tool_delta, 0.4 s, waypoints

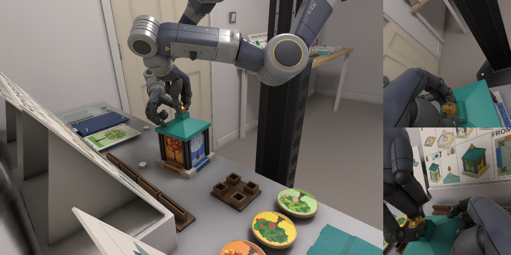R -73 278 668, 70 46 -54, -61 0 -79, 54, tips 18 -1 124, 16 94 125, 7 44 73, -10 41 65, -22 39 58. L -45 235 647, 1 100 0, -39 0 -92, 16, tips 16 -30 124, 24 -61 125, 6 -61 125, -10 -43 56, -22 -42 51. Base. Camera 1204, -3 42 91, 100 6 0

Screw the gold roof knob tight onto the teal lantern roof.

R498500500500499500498t497501500i499499500m500500500r500500500l500500498 L500500501500500500505t500503500i500496500m500497500r500499500l501501501 B500500500
